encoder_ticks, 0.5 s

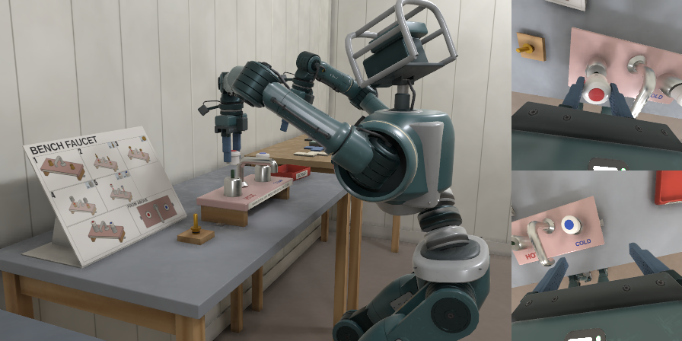R joints 120 51 -82 112 -74 104 -114, 406 -206 249, 26 -1 -96, -4 -100 0, 110. L joints 125 16 -113 79 -54 87 -127, 487 60 184, 0 0 -100, -2 -100 0, 43. Torso joints 254. Base. Camera -166 1305 434, 41 -89 -20, -91 -42 0
3408,2624,1117,3322,1205,3237,752,110,3474,2229,765,2943,1429,3036,607,43,254,0,0,2048

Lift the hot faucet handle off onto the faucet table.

3408,2624,1117,3323,1204,3236,753,110,3484,2236,771,2952,1433,3045,612,34,254,0,0,2048
